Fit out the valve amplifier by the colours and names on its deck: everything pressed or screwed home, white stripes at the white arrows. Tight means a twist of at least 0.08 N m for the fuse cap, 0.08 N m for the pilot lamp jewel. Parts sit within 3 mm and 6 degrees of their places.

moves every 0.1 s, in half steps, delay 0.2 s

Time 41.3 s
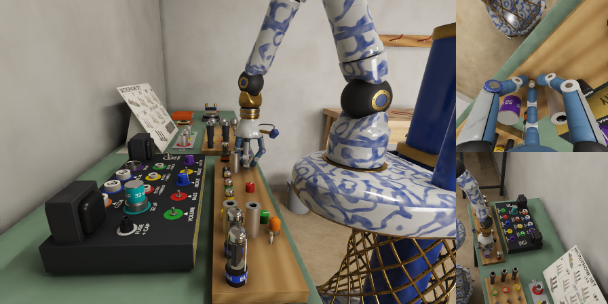C518 R517565428500600500404500471017t500484647i515508646m486508646e552433401

Rt500505500i496498500m504498500
Rt500505500i496498500m502499500
Rt500499500i496498500m499500500
Rt500503498i497498498m505497497
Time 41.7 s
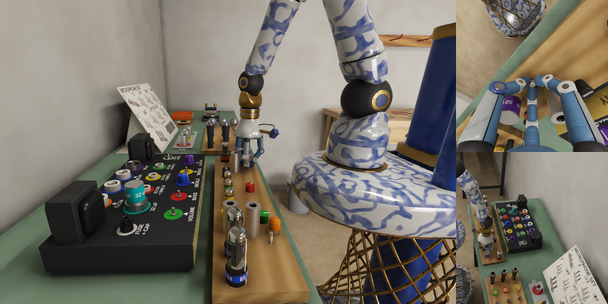C518 R517565428500600500404500471008t500489647i511506646m489507647e552433401

Rm505496497
Ri499499498
Rm504498498
Ri498499499
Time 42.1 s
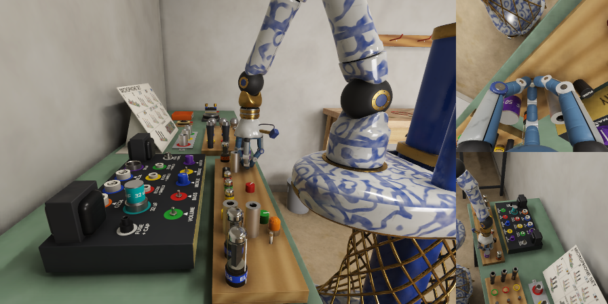C518 R517565428500600500404500471007t500490647i510506646m490506647e552433401

hold
R500496500
R500482500
R500462500
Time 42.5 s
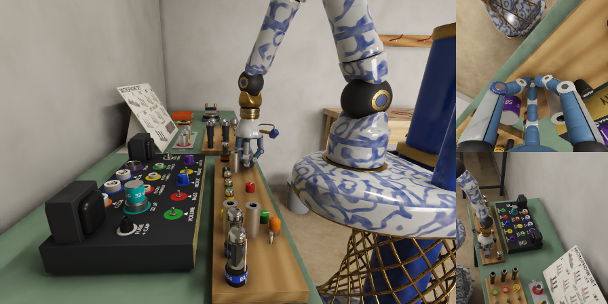C518 R517565428500600500404500471007t500490647i511506646m490507647e552433401

R500434500
R497414501
R481416500501502498500
R460432501
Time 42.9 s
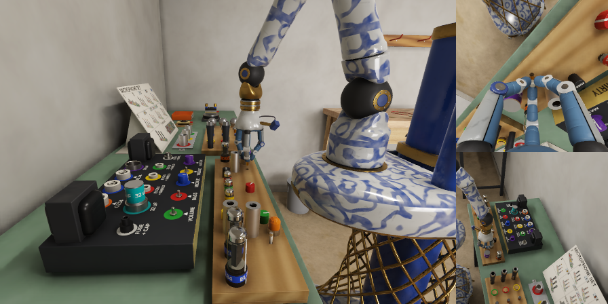C518 R517554428499600500404499471007t500490647i511506646m490507647e566428401

R424460500501506498500
R392482501500508500500
R375498501500510500500
R369502501500510500500i497499499m503496499
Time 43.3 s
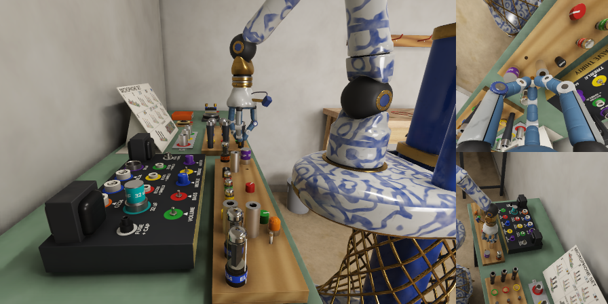C518 R508542428500600501404500473007t500490647i511506646m490507647e566428401

R367502501499510502500e397556481
R367502501499510502500
R374506501501510503500
R382512501501510504500
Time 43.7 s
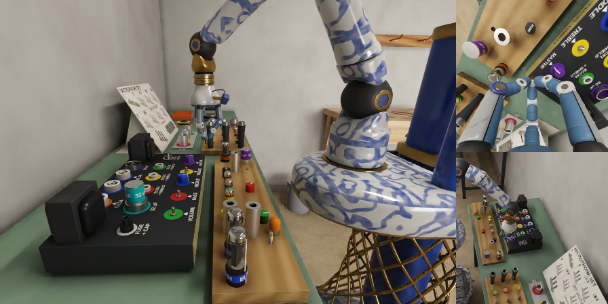C518 R480541428501600500402501480007t500490647i510506646m490506647e543438396

R411524501499508504500
R446532499
R475522500
Ri498498499m504498498
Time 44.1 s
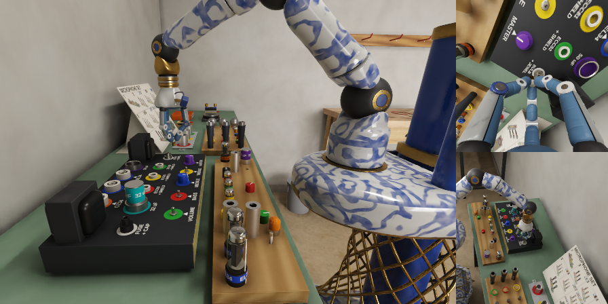C518 R455545428501600500401501488007t500490647i510506646m489506647e524455397

hold
hold
R497502501
R497506501502500501500
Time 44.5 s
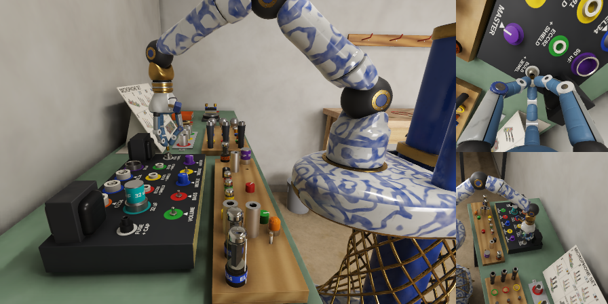C518 R453547428500600500401500488007t500490647i511506646m490506647e523456397

R499510502
R500514500
R500520500
R502520501
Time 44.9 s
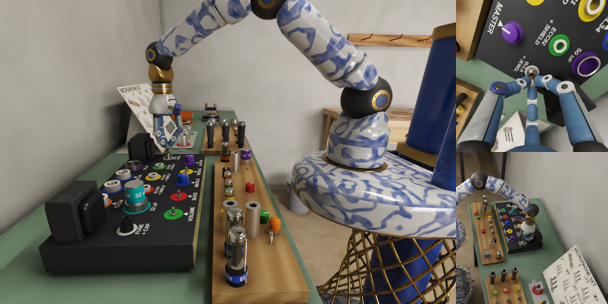C518 R453549428500600501401500487007t500490647i511506646m490507647e523456397

R501512503
Rm504497497
R500502500
hold
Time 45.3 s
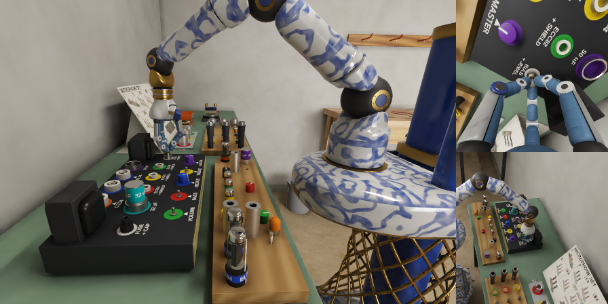C518 R453552428500600501401500488007t500490647i511506646m490506647e522457397

Rt500502499i498499499m502498499
Rt500501500i499500500m501499500
Rt500499500i501500500m499500500
Rt500499500i501501500m499501500
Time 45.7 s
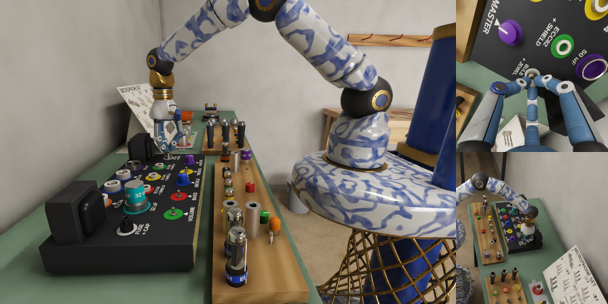C518 R453552428500600501401500488007t500490647i511506646m490506646e522457397

Rt500498500i502501500m498501500
Rt500497500i503502500m498501500
Rm498501500
Rt500497500i501501500
